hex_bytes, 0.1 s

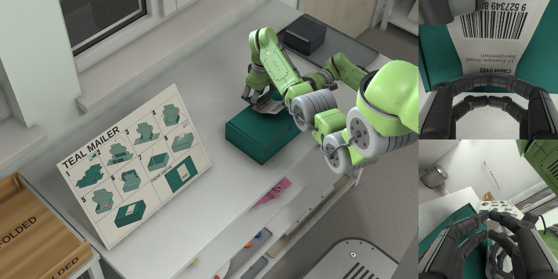R 250 1232 1195, -72 0 -70, -35 -87 35, 0, tips 19 -5 146, 18 8 146, -18 5 146, -18 -8 146. L 157 1288 1262, 0 100 0, -71 0 -70, 0, tips 19 8 130, 18 -5 130, -18 -6 130, -18 7 130. Base. Camera 1370, 0 76 65, 100 0 0

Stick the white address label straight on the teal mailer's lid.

800800800800800800FFF800800800800800800800800800800800800806802833800800800FEE800800800800800800800800800800800800800800800
